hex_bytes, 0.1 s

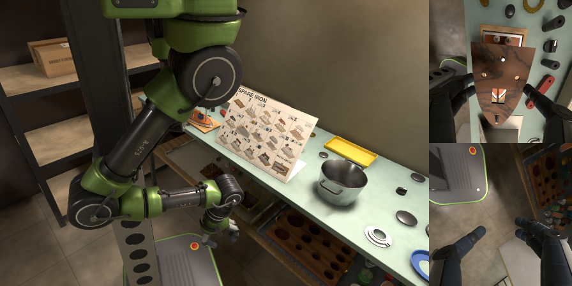R 63 773 515, 29 95 10, 89 -31 33, 49, tips 0 -34 146, 12 32 147, -12 32 147. L -57 645 1287, 1 100 0, 73 -1 69, 78, tips 0 46 145, 12 -50 147, -12 -48 146. Base. Camera 775, 3 59 81, 100 -4 0

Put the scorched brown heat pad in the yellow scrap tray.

8008008008008008009B780080080080080080080080080080880777F8008008007F8800800800800800800800800800800800800
